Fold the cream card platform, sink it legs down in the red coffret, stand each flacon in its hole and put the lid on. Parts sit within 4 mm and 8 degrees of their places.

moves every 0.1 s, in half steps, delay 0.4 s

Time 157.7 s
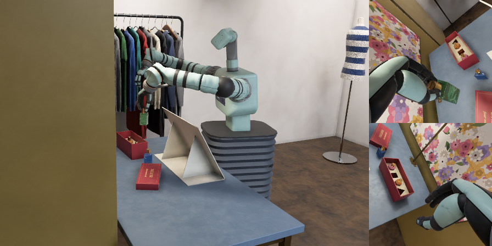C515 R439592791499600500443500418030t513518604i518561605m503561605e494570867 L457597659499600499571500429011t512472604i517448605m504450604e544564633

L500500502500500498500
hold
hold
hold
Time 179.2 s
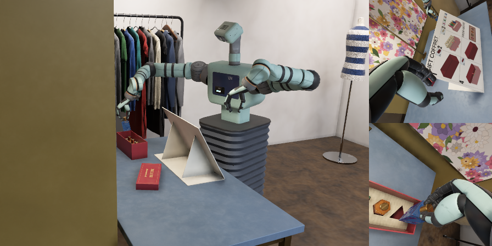C515 R421632745519598510402520491011t512529604i517553605m504552605e449573817 L556588632501600501593500464023t512478604i517442605m504443605e640557655

R504540498
R502542500
R502538500
R500530502
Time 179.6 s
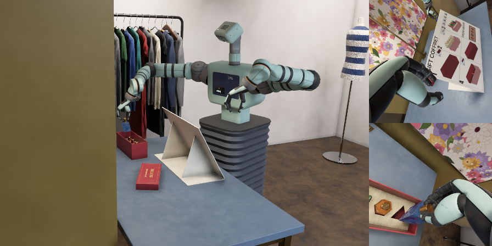C515 R422635745518598510402519489011t512529604i517553605m504552605e449573817 L556588632501600501593500464023t512478604i517442605m504443605e640557655

R502520502
R500512500
R496504498
R492498495
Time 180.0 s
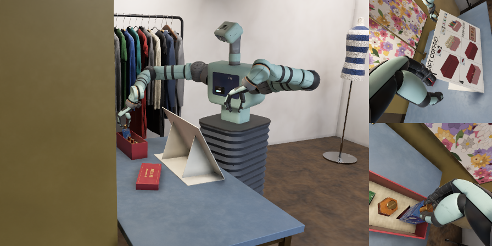C515 R422644744517598510402518488011t512529604i517553605m504552605e449578816 L556588632501600501593500464023t512478604i517442605m504443605e640557655

R492496497
R494496501
R500498502
R504502502498500502500t502511496m500496498
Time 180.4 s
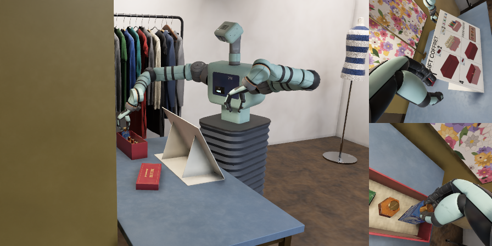C515 R421647744517598510402518488011t512529604i517553605m504552605e449581815 L556588632501600501593500464023t512478604i517442605m504443605e640557655

R506504503498500504500
R506504505497500506500
R509506507495500508500
R511508507493500509500
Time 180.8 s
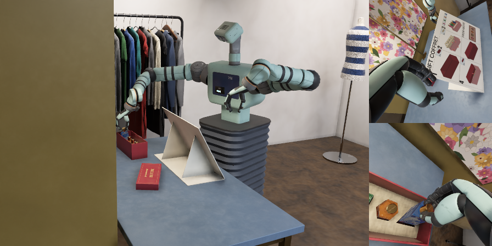C515 R420647744517598510402518488011t512529604i517553605m504552604e449581814 L556588632501600501593500464023t512478604i517442605m504443605e640557655

R508504505495500508500
hold
hold
R507506507497500506500
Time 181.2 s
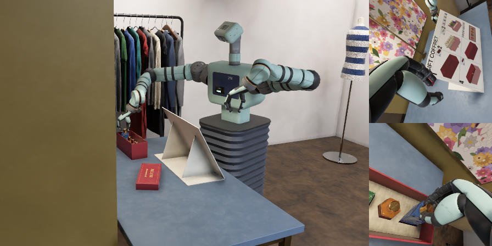C515 R421649744512599507402513488011t513528604i517552605m503551604e449582816 L556588632501600501593500464023t512478604i517442605m504443605e640557655

R513516509493500513500
R513520509493500513500
R509520507495500510500
R506518505495500506500
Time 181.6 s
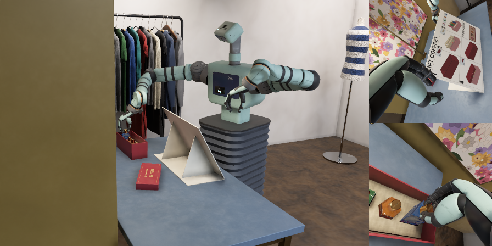C515 R422650745509599505401509488011t513528604i517552605m503551604e450582817 L556588632501600501593500464023t512478604i517442605m504443605e640557655

R504514502
R502508502
R500502502
hold
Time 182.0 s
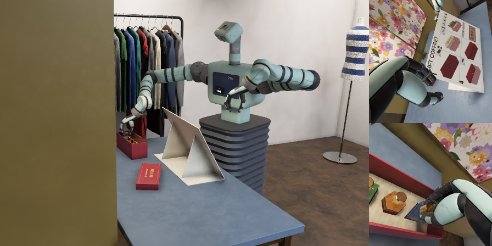C515 R424655746500600501401500487011t513528604i517552605m503551604e451586819 L556588632501600501593500464023t512478604i517442605m504443605e640557655

hold
hold
Rt501509498i500493498m500498500
Rt500503499i500498499m500499500
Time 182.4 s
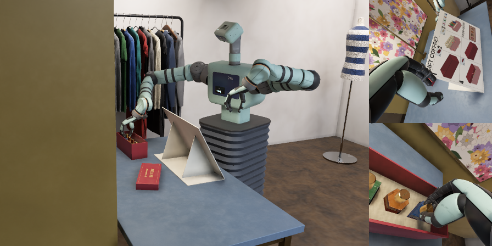C515 R424657746500600500401500487011t513528604i517552605m503551604e451587820 L556588632501600501593500464023t512478604i517442605m504443605e640557655

R500496502t500499500i500501500m500501500
R500492502t500499500i500502500m500502500 Lt501502500i500499500m500498500
R502474500t500499500i500502500m500502500 L502498500500494500500
R502452500t500498500i500502500m500503500 L504502496500486500500t500504500i500497500m500496500
R504434502t500497500i500503500m500503500 L507506491500478500500t500504500i500496500m500496500
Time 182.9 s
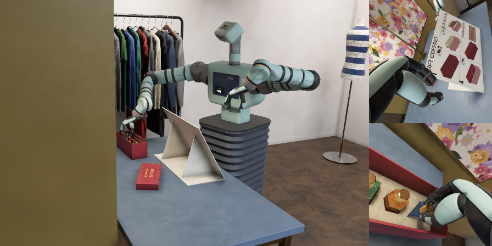C515 R424657746500600500401500487012t512527604i518552605m503551604e451587820 L556588632501600501593500464023t512478604i517442605m504443605e640557655

R506422505t500497500e495454508 L509508489500470500500
R507414509t500497500m500502500 L509510487498466500500t500506500i500494500m500495500
R511408511m500502501 L507510485498464500500t500503500i500497500m500497500
R515406513 L507510485500464502500t500507500i500493500m500494500
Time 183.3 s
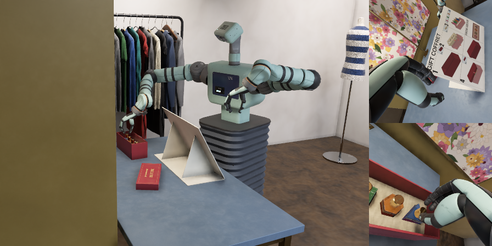C515 R424650746500600500401500487017t512525604i518555605m503554604e451584821 L557589631501600501596500471028t513481604i517441605m504440605e641557656

R518406518 L509510487500464502500t500503500i500498500m500498500
R518404518m500501500 L509510487498464500500t500507500i500493500m500493500
R518404518 L509510485500464500500t500502500i500498500m500498500
R516404518 L507510485500464500500t500507500i500493500m500493500
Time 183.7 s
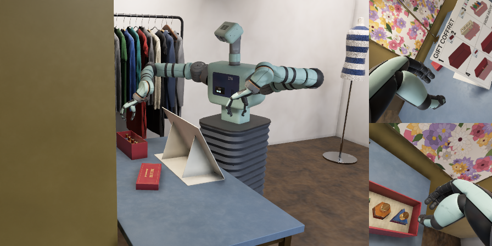C515 R426631747500600500401499487022t512522604i518557605m503556605e450573824 L558592628501600501600499498038t513486604i517435605m504435605e644555658

R516404518 L507510485498466500500t500502500i500499500m500499500
R516410518 L509510485498466500500t500507500i500494500m500494500
R517418516 L509510487500464500500t500502500i500499500m500499500
R513436511 L507510485500464500500t500507500i500494500m500493500
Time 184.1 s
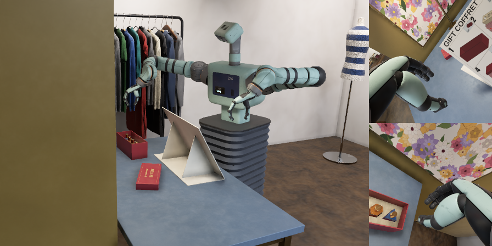C515 R430610751499600500401499487023t512522604i518557605m503558605e452562829 L560595624500600501597500526049t512491604i517430605m504430605e648554661

R507458509 L507510485498464500500t500501500i500499500m500498500
R502478504 L507510485498464500500t500506500i500494500m500493500
R502492502 L507510485498464500500t500502500i500498500m500499500
L507510487500464500500t500507500i500493500m500494500
